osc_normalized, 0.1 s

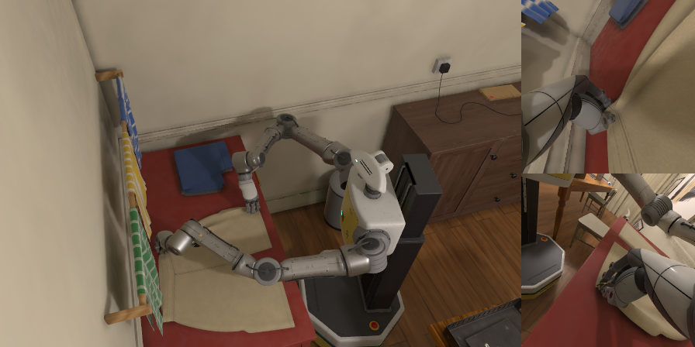R 517 -151 817, -1 5 -100, -23 97 5, 0, tips 18 47 131, 28 62 135, 6 63 135, -11 59 132. L 894 64 819, 31 7 -95, -41 91 -7, 1, tips 18 -47 132, 25 -65 136, 7 -64 135, -11 -58 131. Base. Camera 541 1018 2328, -3 -67 -74, -100 4 0

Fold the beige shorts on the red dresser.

[-0.001, 0.002, 0.035, 0.000, 0.000, 0.000, 1.00, 0.000, 0.000, 0.000, 0.000, 0.000, 0.000, 0.000, 0.000, 0.000, 0.000, 0.000, 0.000, 0.001, 0.000, 0.015, 0.000, 0.000, 0.000, 1.00, 0.000, 0.000, 0.000, 0.000, 0.000, 0.000, 0.000, 0.000, 0.000, 0.000, 0.000, 0.000, 0.000, 0.000, 0.000]
